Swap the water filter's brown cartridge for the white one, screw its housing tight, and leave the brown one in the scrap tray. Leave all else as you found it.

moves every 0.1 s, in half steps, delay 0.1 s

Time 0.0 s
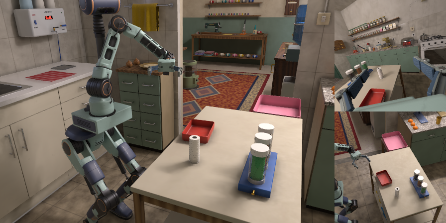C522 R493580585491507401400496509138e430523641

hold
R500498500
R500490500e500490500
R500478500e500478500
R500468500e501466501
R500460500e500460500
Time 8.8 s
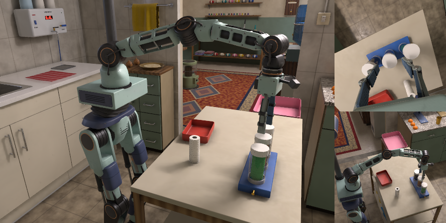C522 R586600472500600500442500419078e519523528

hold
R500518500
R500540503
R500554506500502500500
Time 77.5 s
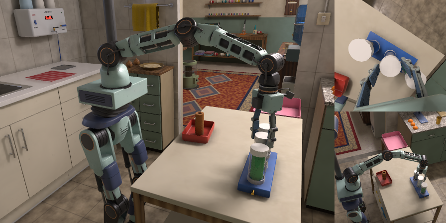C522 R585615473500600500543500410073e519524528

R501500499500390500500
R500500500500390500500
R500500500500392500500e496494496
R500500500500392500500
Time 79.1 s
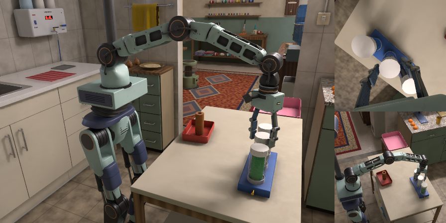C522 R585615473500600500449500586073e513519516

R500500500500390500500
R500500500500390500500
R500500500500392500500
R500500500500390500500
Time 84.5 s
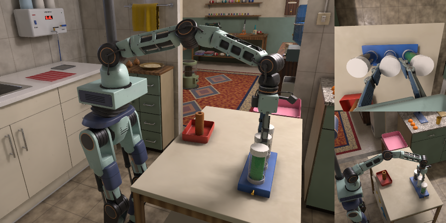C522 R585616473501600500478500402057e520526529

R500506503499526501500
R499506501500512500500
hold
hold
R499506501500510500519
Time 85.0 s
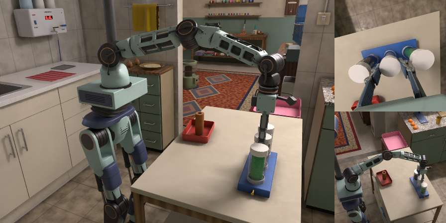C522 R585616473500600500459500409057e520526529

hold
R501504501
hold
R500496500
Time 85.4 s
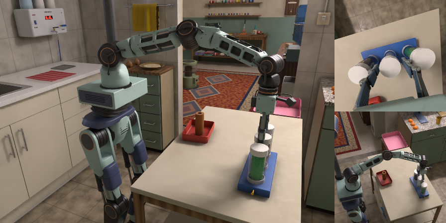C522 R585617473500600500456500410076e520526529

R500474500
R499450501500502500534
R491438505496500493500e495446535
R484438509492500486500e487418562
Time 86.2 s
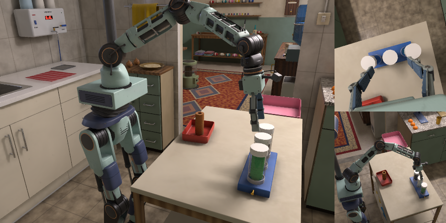C522 R580599477521597490455500411110e514502545

R465472519483500473500
R468474519484500471500
R474478513487500477500
R478484509491500484500
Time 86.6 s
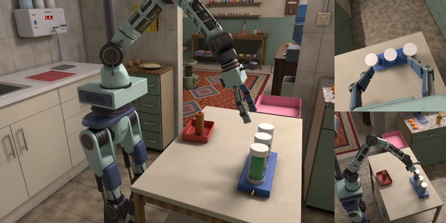C522 R573593481541588478455499411110e500483552

R489494505496500493500
hold
hold
hold
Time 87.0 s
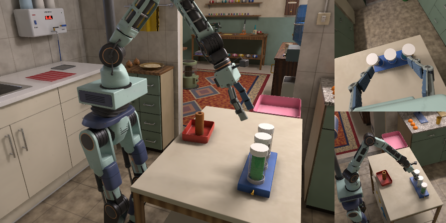C522 R571591481546585475455498411110e493477551

hold
hold
hold
hold
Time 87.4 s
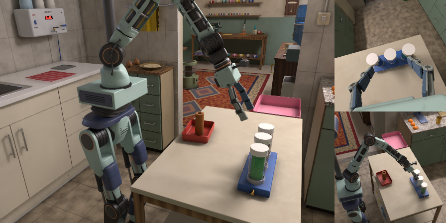C522 R571591481546585475455498411110e493477551

hold
hold
hold
hold
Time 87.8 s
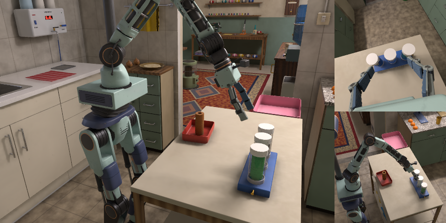C522 R571591481546585475455498411110e493477551

done
